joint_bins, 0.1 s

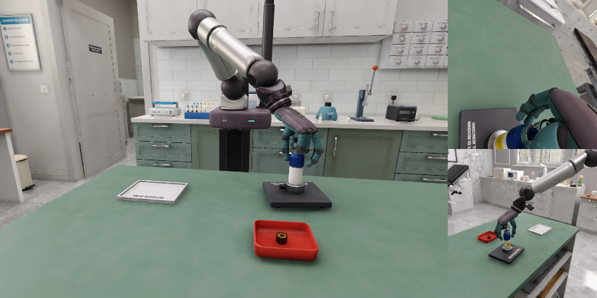R joints 18 55 49 86 -25 27 -32, 603 214 952, 0 -3 -100, 52 86 -3, 44, tips 15 17 124, 24 76 125, 6 77 125, -10 40 66, -21 39 60. Torso joints 718. Camera 1222 88 1131, -96 -11 -25, -11 99 1

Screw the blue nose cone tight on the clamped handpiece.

124 140 137 110 127 158 96 117 128 128 128 128 128 128 128 128 128 128 128 128 128 128 128 128
